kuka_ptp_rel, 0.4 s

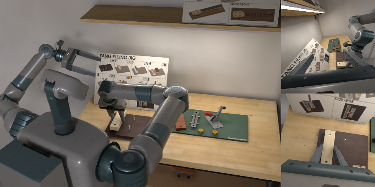R joints 90 -3 -94 100 -112 85 88, 553 176 56, 35 10 -93, 28 -96 0, 43. L joints 43 63 -12 105 117 -68 141, 609 326 304, 42 -84 -34, -90 -42 -8, 128. Torso joints 689. Base. Camera -518 -696 1114, 69 47 -55, 53 -85 -6

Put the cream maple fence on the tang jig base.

R: PTP_REL {A1 -0.88, A2 -0.06, A3 -0.67, A4 -0.24, A5 -0.98, A6 -0.48, A7 0.10}
R: GRIP(33.1)
